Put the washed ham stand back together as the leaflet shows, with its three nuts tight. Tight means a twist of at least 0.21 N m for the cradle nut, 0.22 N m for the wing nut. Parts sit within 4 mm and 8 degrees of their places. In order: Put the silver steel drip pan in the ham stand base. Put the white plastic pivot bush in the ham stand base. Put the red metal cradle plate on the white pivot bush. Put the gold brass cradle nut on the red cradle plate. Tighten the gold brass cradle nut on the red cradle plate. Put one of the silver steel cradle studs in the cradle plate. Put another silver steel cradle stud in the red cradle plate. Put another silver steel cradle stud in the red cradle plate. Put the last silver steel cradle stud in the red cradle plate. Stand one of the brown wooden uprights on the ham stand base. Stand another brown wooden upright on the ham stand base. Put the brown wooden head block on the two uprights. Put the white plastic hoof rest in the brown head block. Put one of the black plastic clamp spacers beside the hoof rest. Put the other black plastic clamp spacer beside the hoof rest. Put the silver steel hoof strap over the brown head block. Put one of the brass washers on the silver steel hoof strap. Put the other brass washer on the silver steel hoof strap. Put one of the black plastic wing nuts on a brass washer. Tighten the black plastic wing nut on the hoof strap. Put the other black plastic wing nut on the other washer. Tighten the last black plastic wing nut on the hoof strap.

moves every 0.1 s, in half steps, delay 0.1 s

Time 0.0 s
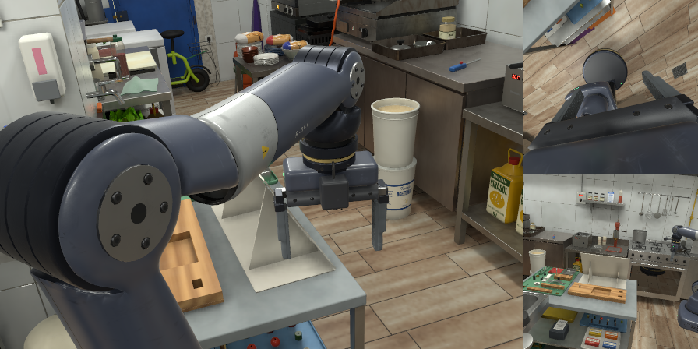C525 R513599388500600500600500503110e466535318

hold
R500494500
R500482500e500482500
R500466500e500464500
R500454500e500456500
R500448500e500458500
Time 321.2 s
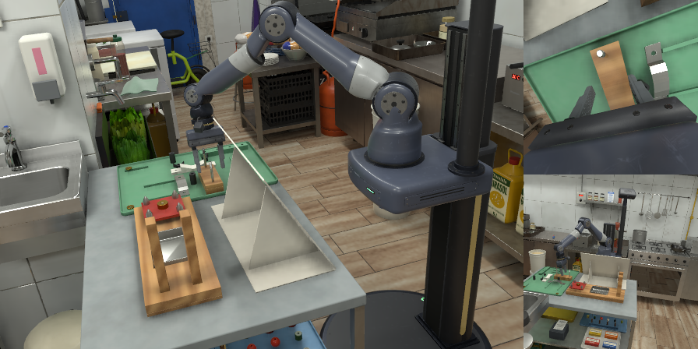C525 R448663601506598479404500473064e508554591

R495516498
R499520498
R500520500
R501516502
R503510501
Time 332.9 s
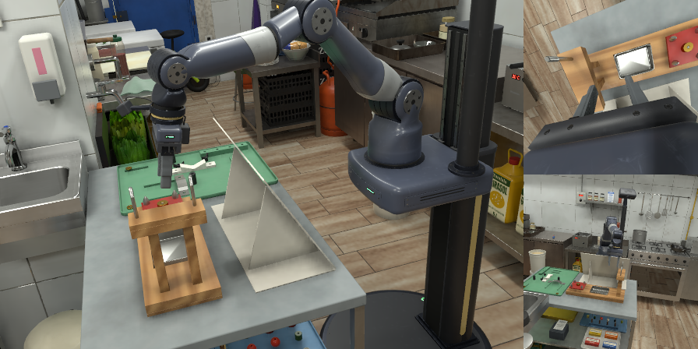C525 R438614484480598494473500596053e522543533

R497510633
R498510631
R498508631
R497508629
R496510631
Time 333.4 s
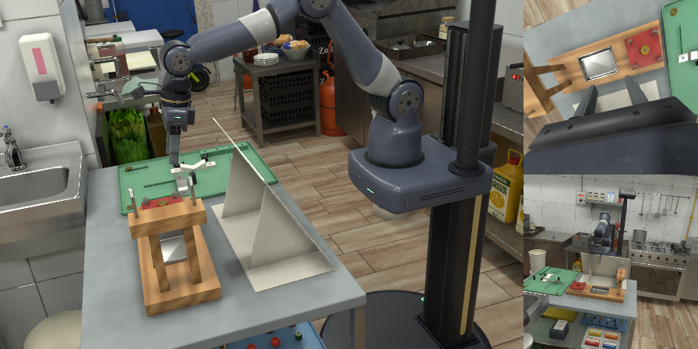C525 R436617523480598494473501596053e526534550

R497510629
R498512631
R497510629500502500500
R496512627
R495516625
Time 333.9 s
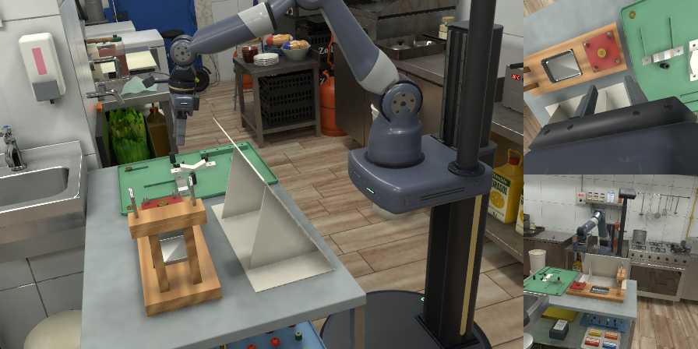C525 R435620559480598494474501597053e526532565

R497524624
R496538618
R496554607
R496570598
R497582596
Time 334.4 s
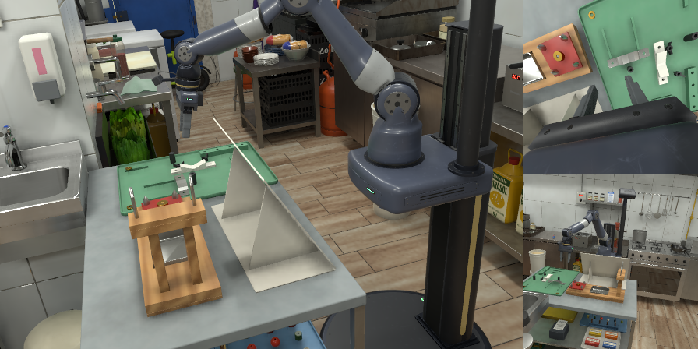C525 R433629592480598494474501597053e521537579

R497588591
R498586587501502502500
R500584581
R500574572
R500562564
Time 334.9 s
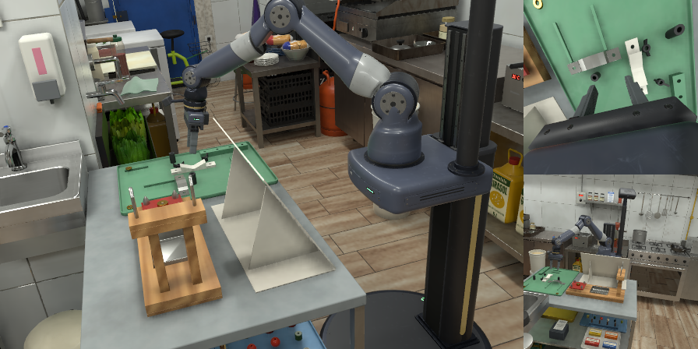C525 R433651615480598494475501597053e512551593

R498552554
R500538539
R502528528
R501516517
R500508511
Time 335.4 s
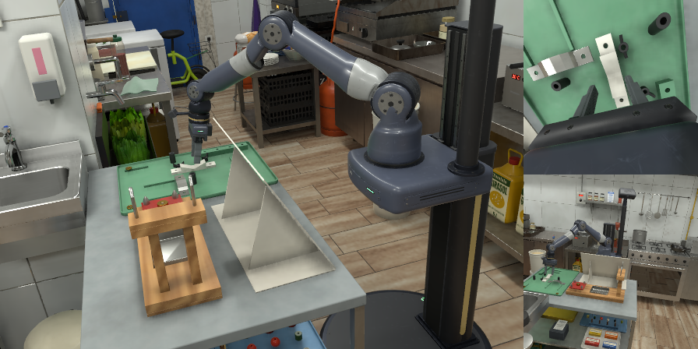C525 R432667630480598494475501597053e508562602

R502502504
hold
hold
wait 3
R501500497
hold
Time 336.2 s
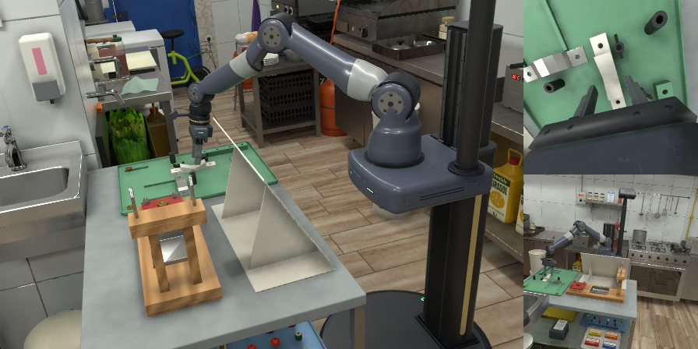C525 R432668632479598494475501597053e507563603

R503498497
hold
R502498499
R502500499500500500493
R501502502
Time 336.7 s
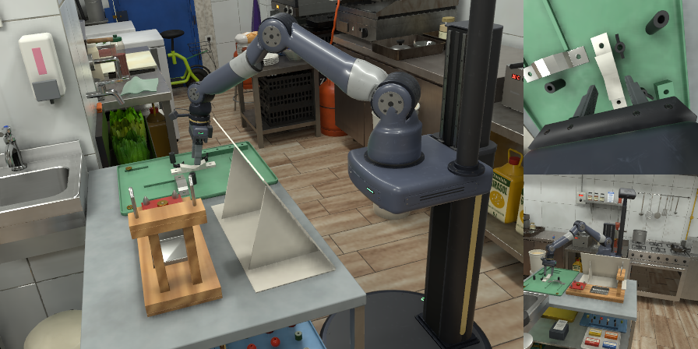C525 R432668631479598494475501597053e507563603

R501506502
R503508501502500499497
R503506501
R500506500
R500508500
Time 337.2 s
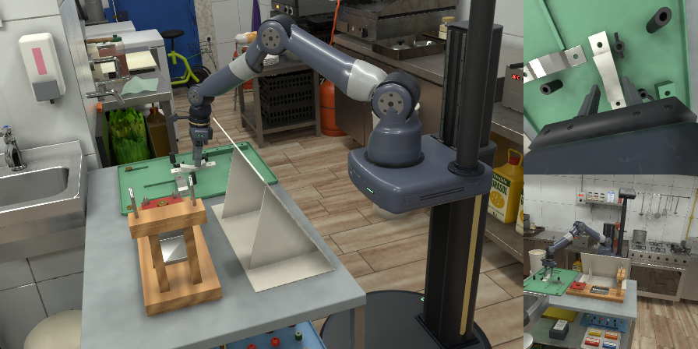C525 R432670632480598495475500597043e507565603

R502510499
R502510499
R502508499
R502508499
R502506499
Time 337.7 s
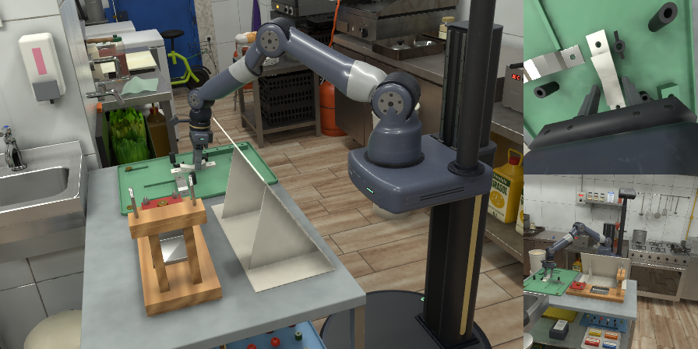C525 R432673632480598495475500597043e506566603

R502504499
hold
R503498501
R503496501500500500493
hold
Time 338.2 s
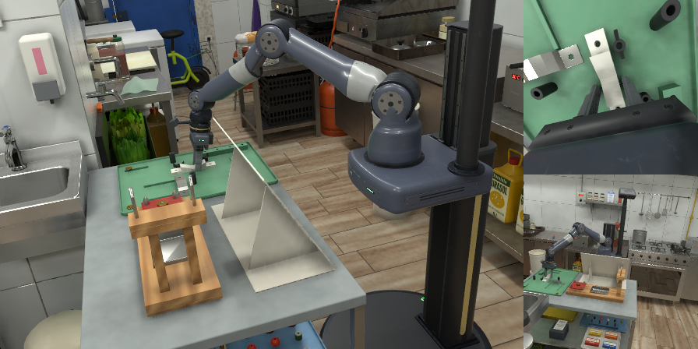C525 R432674632480598495475500597043e506567603

R502498499500500500493
hold
R502498499500500500493
hold
hold
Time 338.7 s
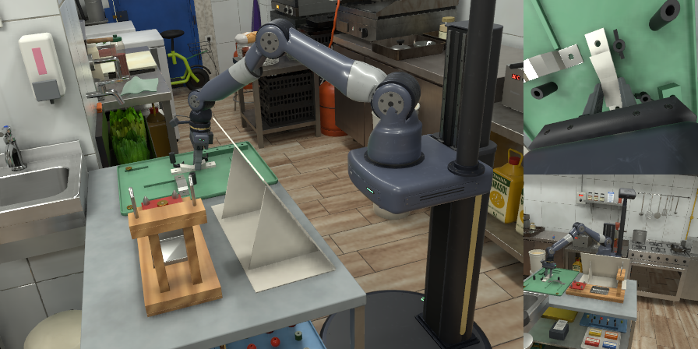C525 R432674632480598495475500597030e506567603

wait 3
R502492499
R502484499
R502472495
R503462488
R505446476
R505430463
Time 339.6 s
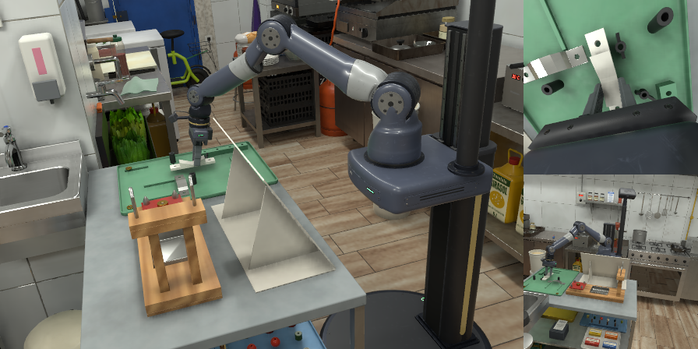C525 R432669630480598495475500597030e507564602

R506418445
R508412430
R507410424
R507408422
R509410423500498500500
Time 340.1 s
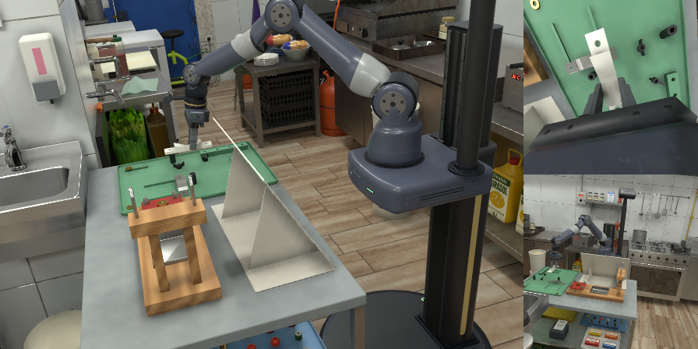C525 R433649617480598495475500597030e514547591

R508408422
R508406422
R508408422
R507410424
R507410422
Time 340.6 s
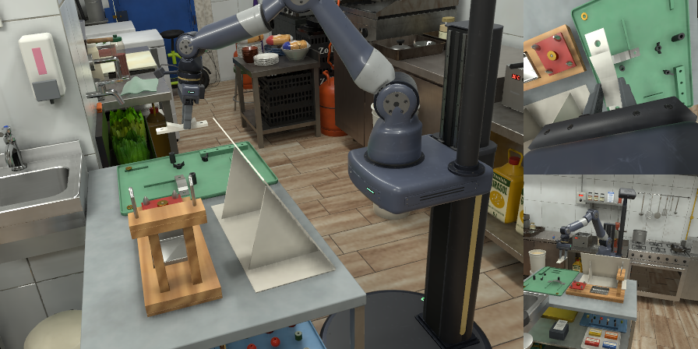C525 R435622593480598495474499597030e524534579

R509416417
R509428413
R508448406
R508464396
R509482388
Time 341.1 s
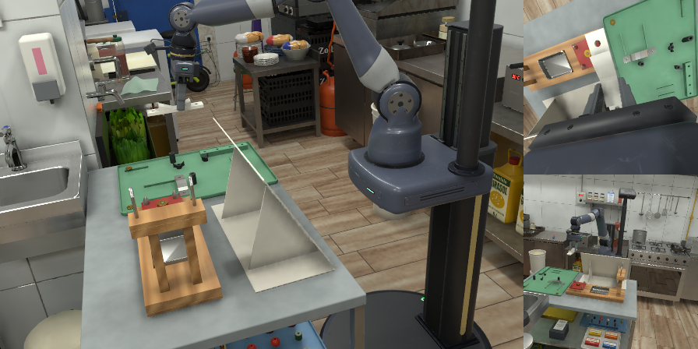C525 R436601569480598495474499597030e531528568

R510492381
R509496380498498501500
R510498381
R510500386
R511500383
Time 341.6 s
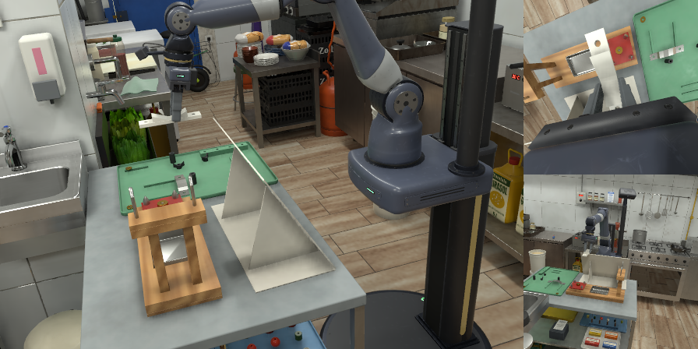C525 R438599537480598495474500596030e532528557

R510498381
R510500381
R509500384
R510498386
R510498386
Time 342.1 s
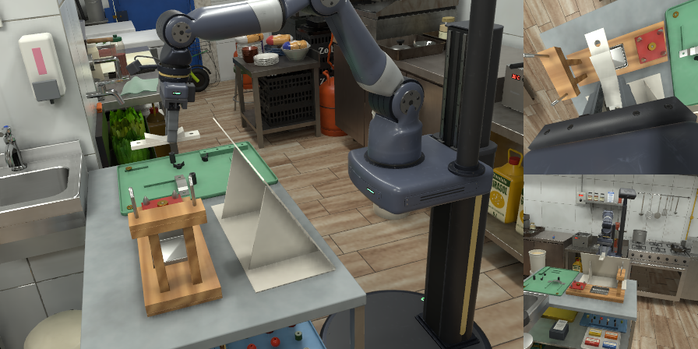C525 R440599504480598495474500596030e529534542

R510500390
R508504406
R508508420498498501500
R508510439
R505510458
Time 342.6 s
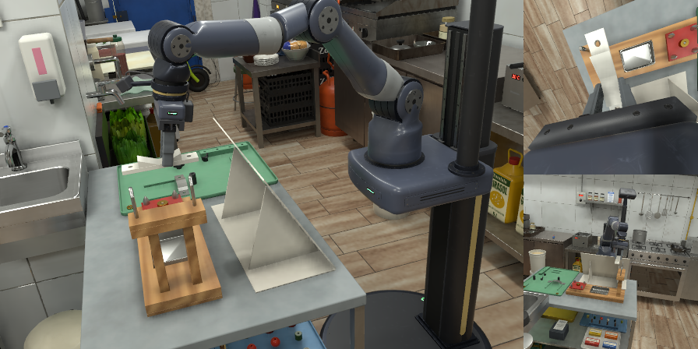C525 R442600478480598495473500596030e524545527

R504506474
R502504486
hold
hold
hold
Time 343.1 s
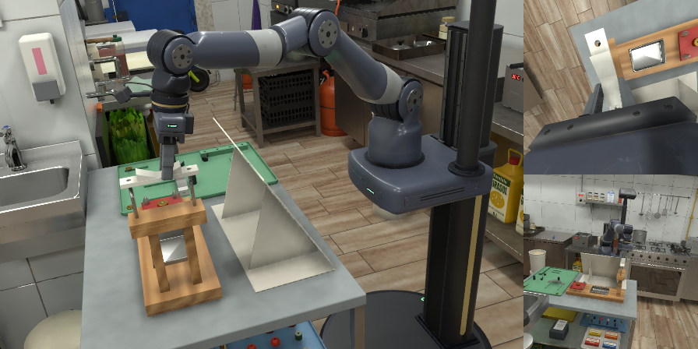C525 R443603468480598494473500596030e522550522

R502498504
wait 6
R502500504
R500504504500498500500
R500506504
R502508504
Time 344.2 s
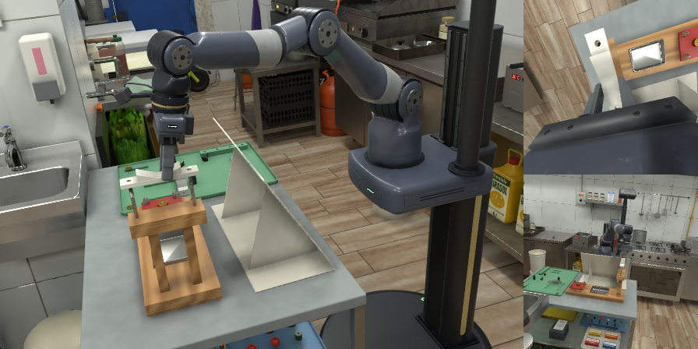C525 R443604468480598494472500596030e522550523

R502508504
R501508502500500500500
R501508502
R501508502
R502508504
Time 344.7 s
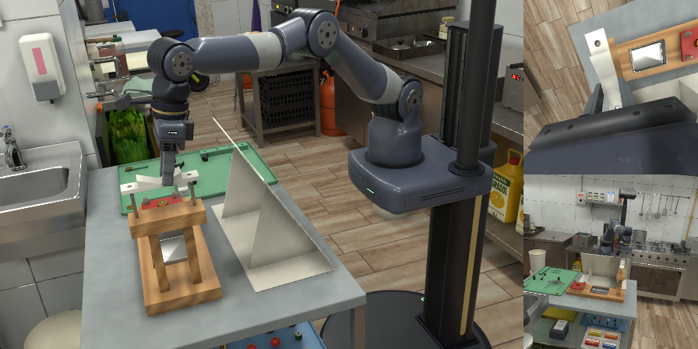C525 R442606468480598495472500596030e522550522

R502508504
R502508504
R502508504
R501508502
R503508501
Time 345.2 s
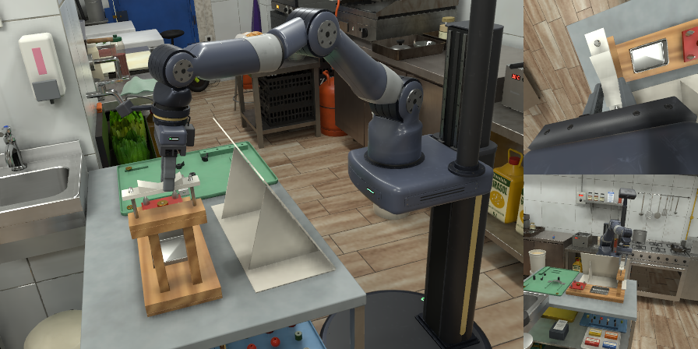C525 R442609468480598495472500596030e522550523

R503508503
R502506504
R502506504
R501510502
R501508502
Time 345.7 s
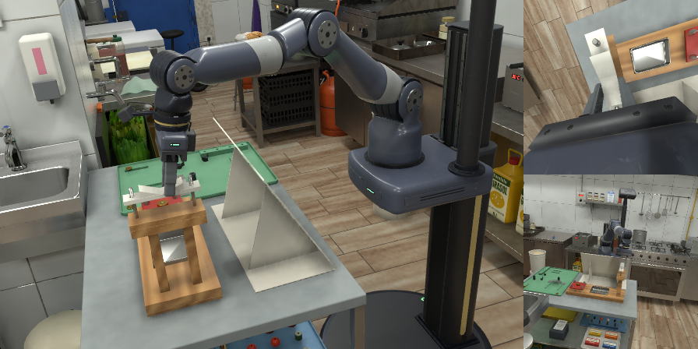C525 R443612468480598495472500596030e522550522

R502508504
R502508504
R501508502
R501508502
R502508504
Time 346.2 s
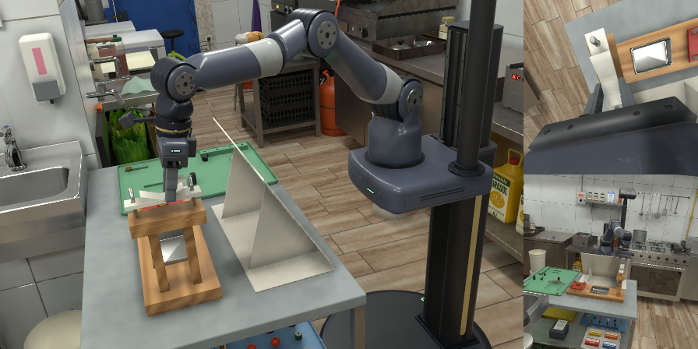C525 R442615468480598495472500596030e522551522

R502508504
R502508504
R503508501
R503508501
R502508504
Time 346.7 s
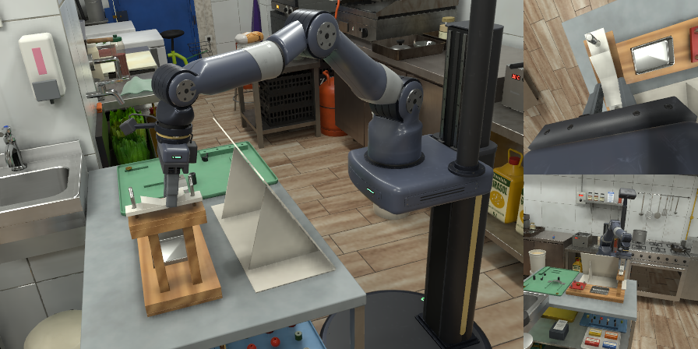C525 R442618468481598495472500596030e522551522

R502508504
R502508504
R501508502
R501508502
R501508502
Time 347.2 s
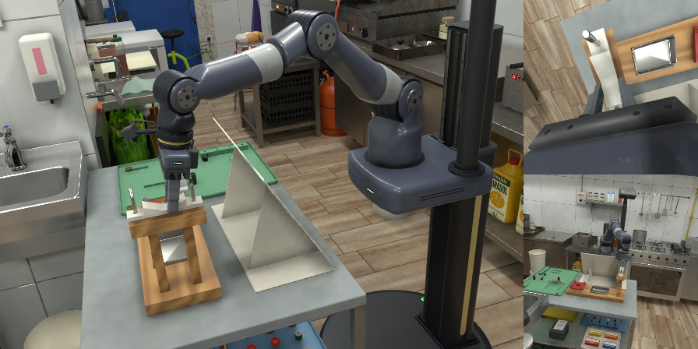C525 R443621468481598495472500596030e522551522

R502508504
R502510504
R501498502
R501498502
hold
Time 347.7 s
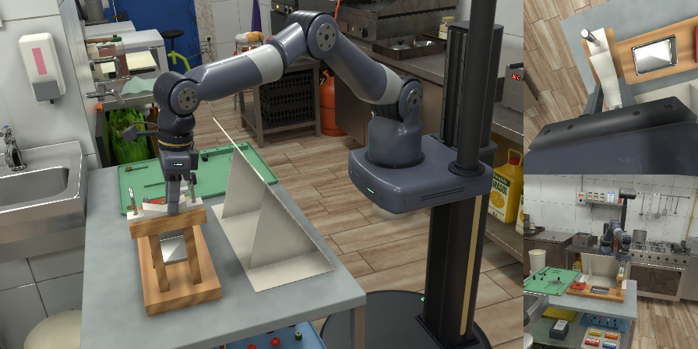C525 R442622468480598495472500596030e521552522

hold
hold
hold
R502498504500500500514
R502498504500500500513
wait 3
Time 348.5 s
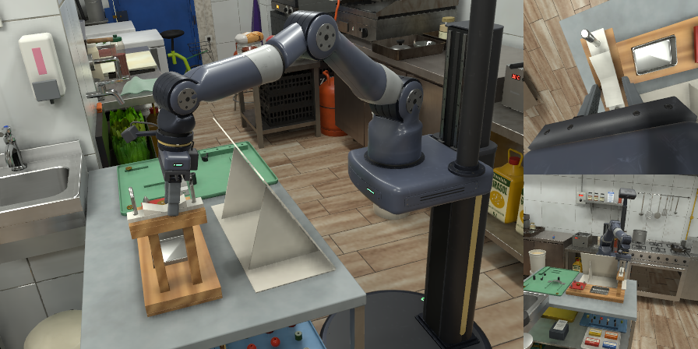C525 R442622468481598495472500596043e521552522

R502488504
R502478504
R503464503
R503458503
R501462502
R501474502
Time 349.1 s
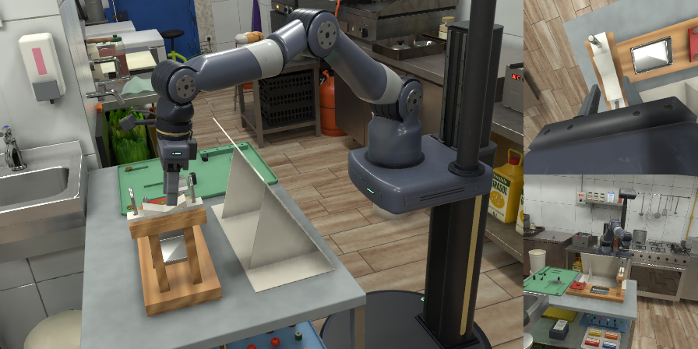C525 R443615468480598495472500596043e522550522

R502486504
hold
hold
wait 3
R502496505
hold
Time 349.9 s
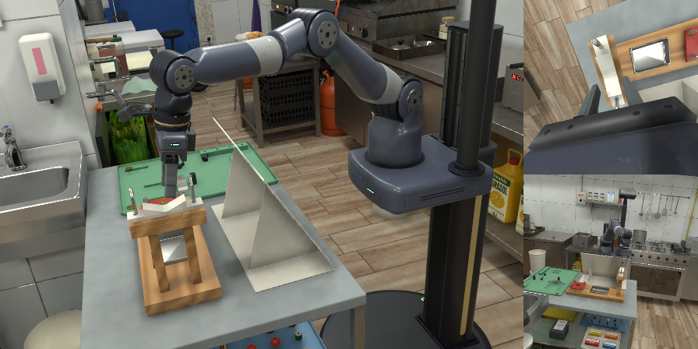C525 R443612469481598495472500596043e522550522

hold
hold
R500494515
R500490533500502500500
R497488556499504503500
R493492578499504503500
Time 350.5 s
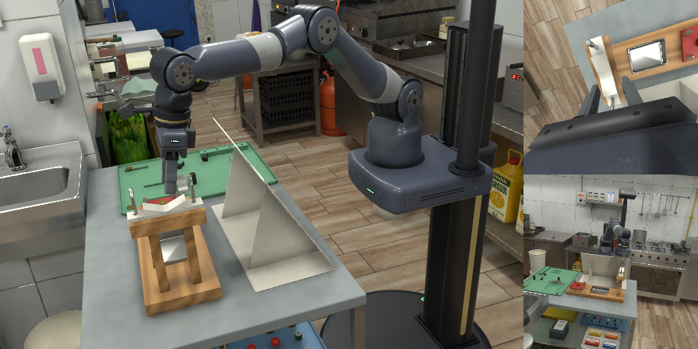C525 R442611472481598495472500596043e523548525

R492496603500506504500
R491504616500506504500
R491510625500506504500
R490514628500508504500
R491516625500508504500
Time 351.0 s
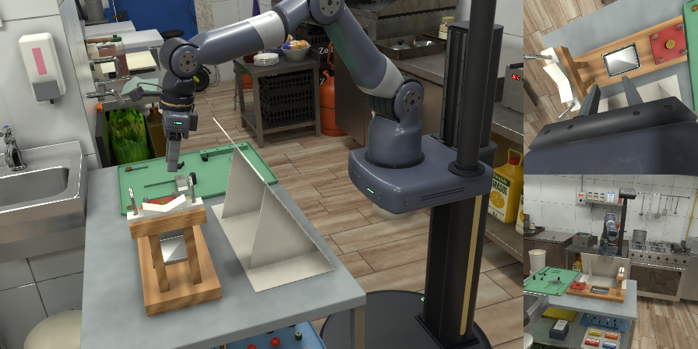C525 R440612499476597495477499597043e528536540

R491516625500506504500
R491516625500506504500
R490516623500508504500
R490516623500508504500
R492516627500508504500
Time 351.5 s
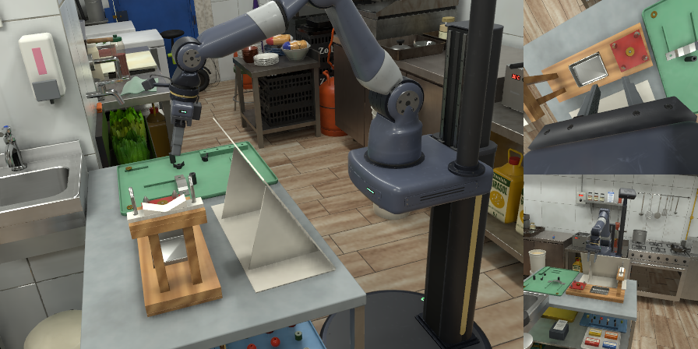C525 R437616534472596496484499599043e530530554

R493516624500506504500
R490516623501506506500
R490516623501508506500
R492520622500508504500
R491532612500506504500
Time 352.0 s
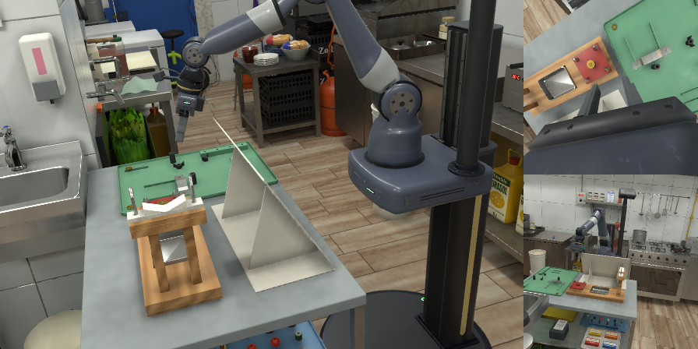C525 R434621565468595497490499600043e530529568

R492546598500504504500
R493564582499504503500
R495576566499504503500
R495580548501504502500
R500576533
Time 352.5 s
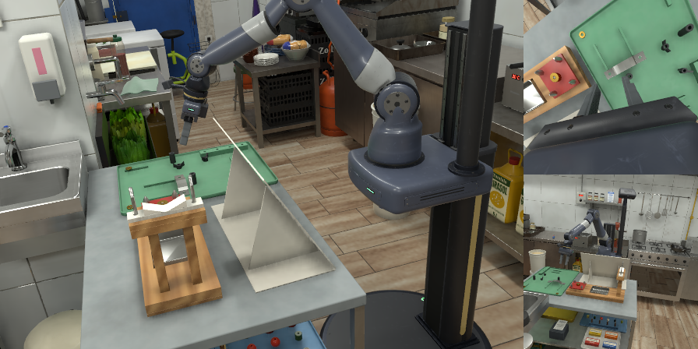C525 R432634592465593498495500600043e522535579

R500566524501502502500
R500556520
R499550518
R499546518
R500538515499502503500
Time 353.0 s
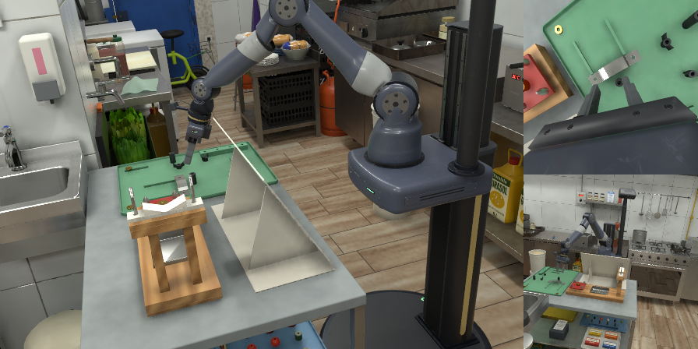C525 R431653600464593499497500600043e515544584

R501532513
R501524508
R501514506
R502506504
hold
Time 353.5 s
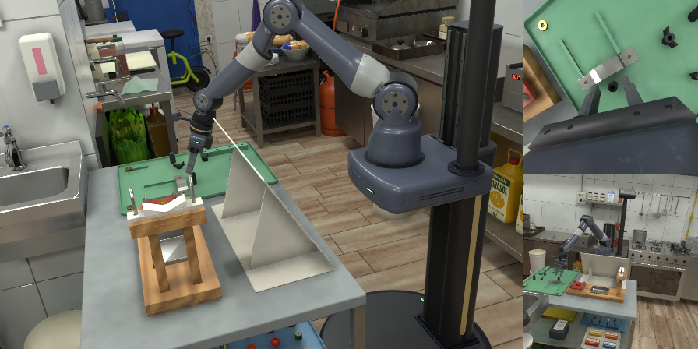C525 R431662604463593499498500600043e511549587

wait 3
R501498497
hold
hold
R502498499
hold
hold
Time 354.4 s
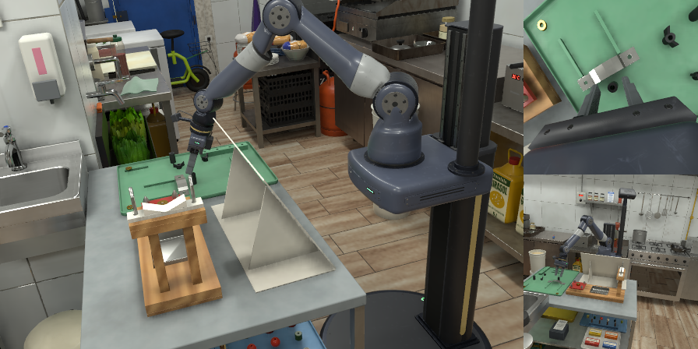C525 R431663604463593499498500600043e511549587

R502502499500500500495
R503508501
R501514502502500499495
R501518502502500499494
R502522499
R502522499
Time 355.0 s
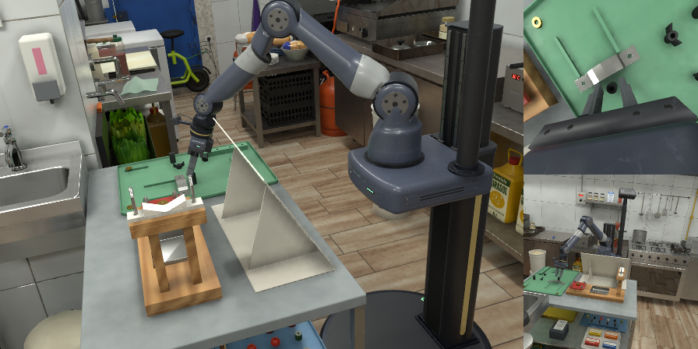C525 R431666604463593500498500600032e510551587

R502516499
R500510500
hold
R502500499
R502498499500500500495
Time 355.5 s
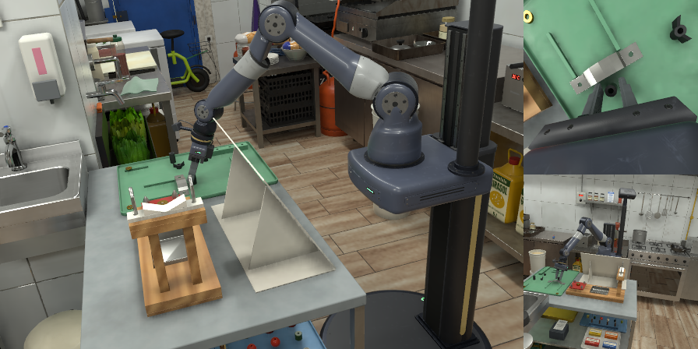C525 R431670604463593500498499600032e508553587

hold
R503498501500500500495
hold
R502498499501500502495
R502500499
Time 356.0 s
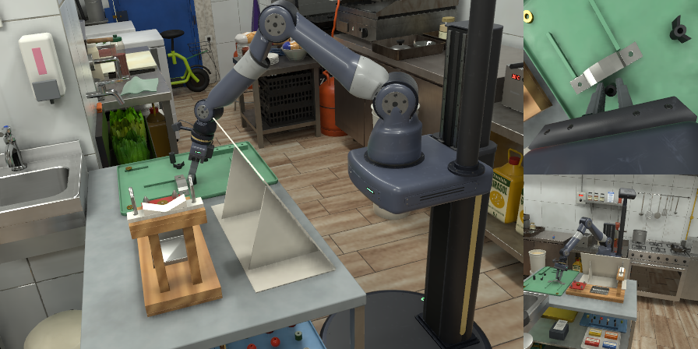C525 R431670604463593500498499600022e508553587

R502500499500500500495
hold
R503500501500500500495
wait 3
R502496499
R502490499
R500480500
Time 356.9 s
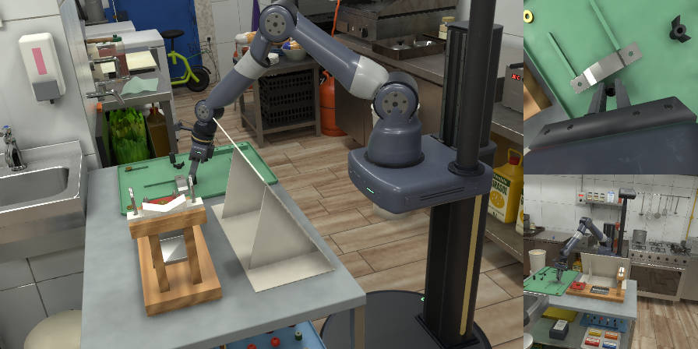C525 R431670604463593500498499600018e508553587

R500472500
R502462499
R502456499
R503456501
R503462501
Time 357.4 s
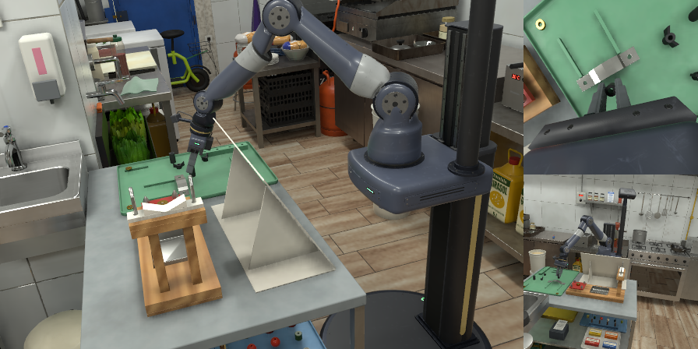C525 R431662604463593500498499600018e511548586

R502470499
R502480499
R502488499
hold
hold
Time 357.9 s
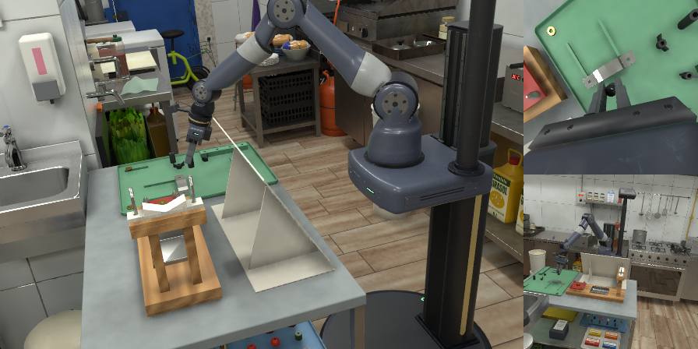C525 R431655604463593500498499600018e514545585

hold
B501504500
B504514502
B507525503
R500498496 B508527503
B505517502
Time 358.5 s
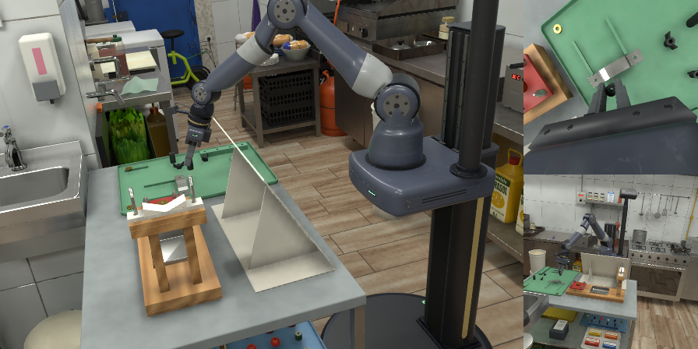C525 R431655597463593499497500600018e514545579

hold
hold
R502498504498500501500
hold
hold
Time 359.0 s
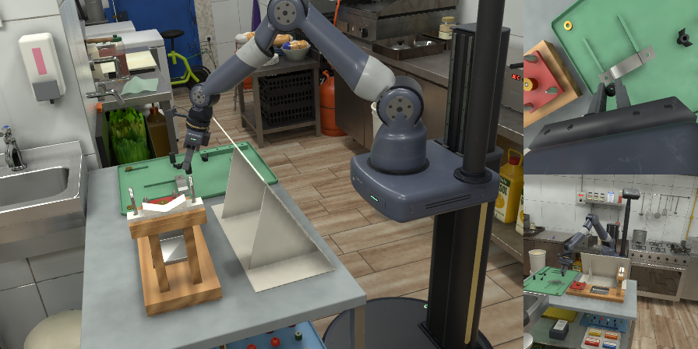C525 R430655592463593499497500600018e514545574

hold
R502496499
R501484497
R501470493
R501446488500498500500
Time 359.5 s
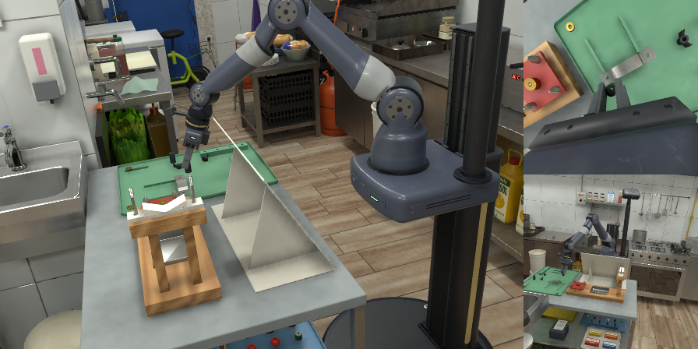C525 R430653591463593499497500600018e514544574

R503424483
R502404475500498500500
R500400467500496500500
R500406452500494500500
R500422436499492498500
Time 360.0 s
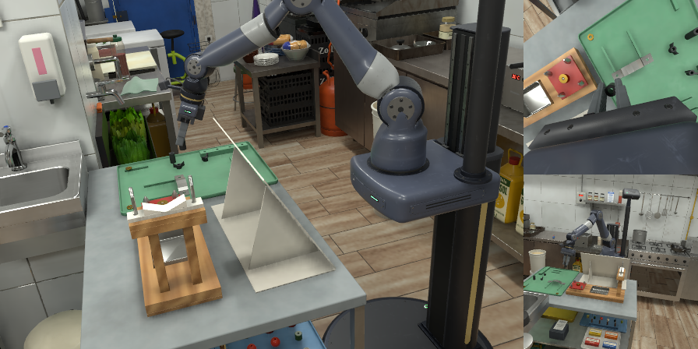C525 R430630584462593498494500600018e523535569

R497440416499490498500
R498456400500490500500
R499466391500488500500
R497470387500486500500
R496470385500486500500
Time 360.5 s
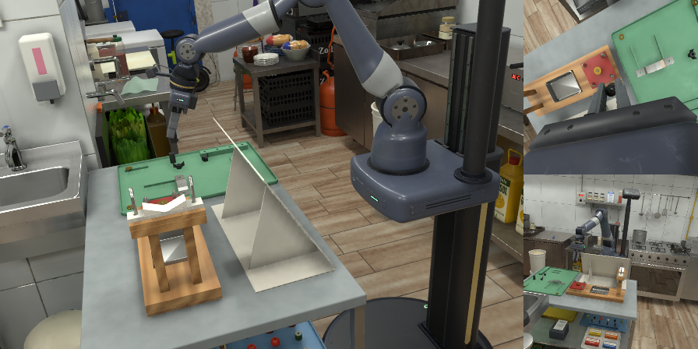C525 R429617558464593495484499599018e529530559

R496470385499486498500
R496470385497486499500
R497472387498488501500
R497470387500488500500
R498470384500486500500
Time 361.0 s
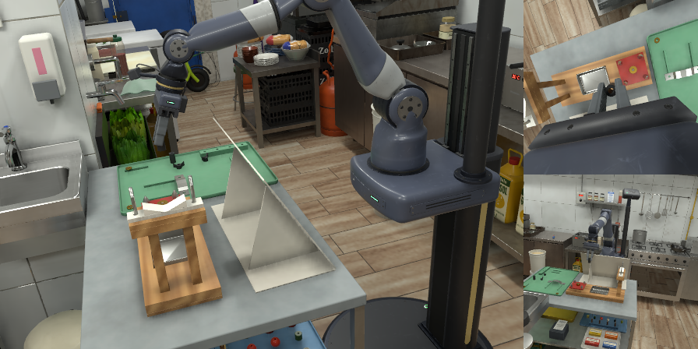C525 R427609526465593490472499596018e528530548

R496472385498486501500
R497470387498486501500
R498470384498486501500
R497470387498488501500
R497472392498488501500
